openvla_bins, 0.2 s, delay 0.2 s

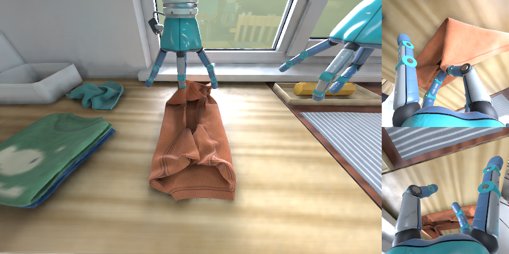R 256 -68 254, 0 75 67, -87 32 -37, 43, tips 0 -28 123, 90 0 114, 0 28 123, -96 0 108. L -19 -102 325, -1 75 67, 1 -67 75, 0, tips 0 7 120, 82 0 120, 0 -5 118, -75 0 122. Base. Head 0 42. Camera 256, 0 -74 -67

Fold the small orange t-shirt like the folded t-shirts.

125 127 130 128 127 127 87 128 128 128 128 128 128 128 128 128 128 128 128 130 132 124 128 129 129 0 128 128 128 128 128 128 128 128 128 128 128 128 133 127 130 128 128
